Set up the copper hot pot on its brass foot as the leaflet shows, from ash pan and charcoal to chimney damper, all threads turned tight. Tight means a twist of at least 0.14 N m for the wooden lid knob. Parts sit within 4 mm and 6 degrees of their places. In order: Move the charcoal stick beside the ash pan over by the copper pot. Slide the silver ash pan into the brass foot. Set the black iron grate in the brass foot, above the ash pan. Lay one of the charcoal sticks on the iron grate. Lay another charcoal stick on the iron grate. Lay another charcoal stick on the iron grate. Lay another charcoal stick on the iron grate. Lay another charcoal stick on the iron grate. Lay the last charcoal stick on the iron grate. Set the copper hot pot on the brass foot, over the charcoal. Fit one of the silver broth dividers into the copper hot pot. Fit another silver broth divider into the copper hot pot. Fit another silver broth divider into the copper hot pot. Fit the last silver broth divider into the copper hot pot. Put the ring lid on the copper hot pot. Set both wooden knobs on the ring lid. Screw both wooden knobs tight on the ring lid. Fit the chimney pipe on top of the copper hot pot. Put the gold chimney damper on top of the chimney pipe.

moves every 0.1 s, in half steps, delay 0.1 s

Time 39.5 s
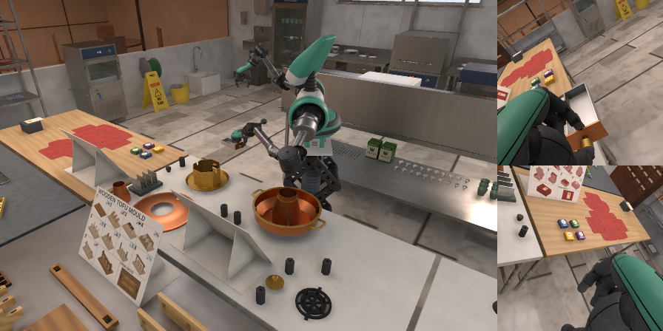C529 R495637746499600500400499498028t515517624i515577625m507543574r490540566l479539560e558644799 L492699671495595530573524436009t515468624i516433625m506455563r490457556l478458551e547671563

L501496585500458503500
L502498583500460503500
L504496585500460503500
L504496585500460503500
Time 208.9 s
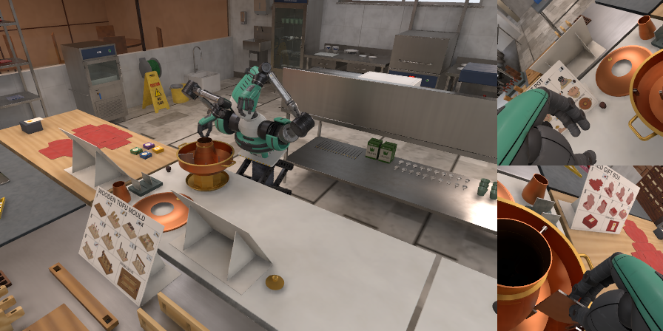C529 R442691674493600500401493489000t515542624i523554625m505554625r490543556l478542551e417643743 L502637626500600500574500568024t515473625i524434625m506434625r490460566l478461560e571655631

R500502503
R501504501
R501506501501500501500
R501506501
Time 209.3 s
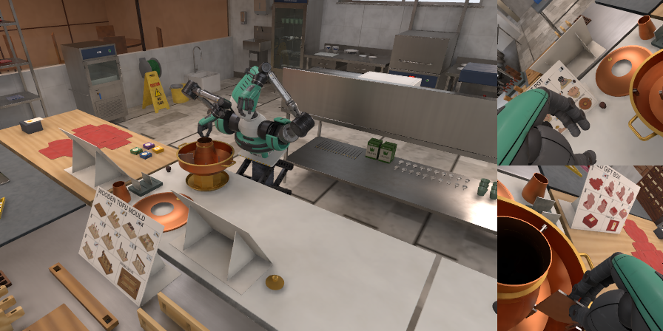C529 R442692675493600500401493489000t515542624i523554625m505554625r490543556l478542551e416643743 L502637626500600500574500568024t515473625i524434625m506434625r490460566l478461560e571655631

R500506500
R500506500
R500508500
hold
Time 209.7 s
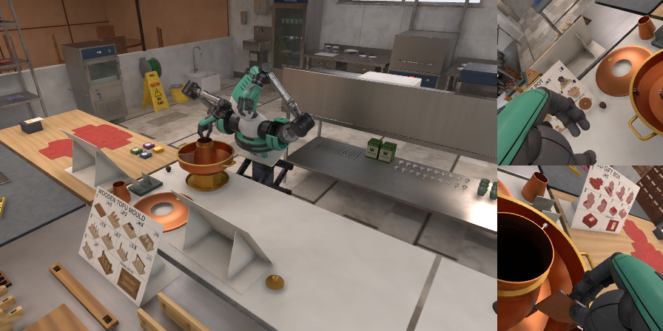C529 R442693675493600500401493489000t514542624i523554625m505554625r490543556l478542551e416643743 L502637626500600500574500568024t515473625i524434625m506434625r490460566l478461560e571655631

hold
hold
R501498499
R501492499
R500490497504500501500
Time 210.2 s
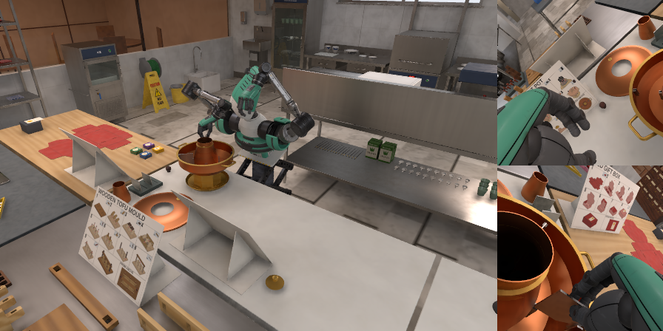C529 R442693675493600500401493489000t514542624i523554625m505554625r490543556l478542551e416644743 L502637626500600500574500568024t515473625i524434625m506434625r490460566l478461560e571655631

R500490497509502503500e514488489
R501494499509502503500e513490490
hold
hold
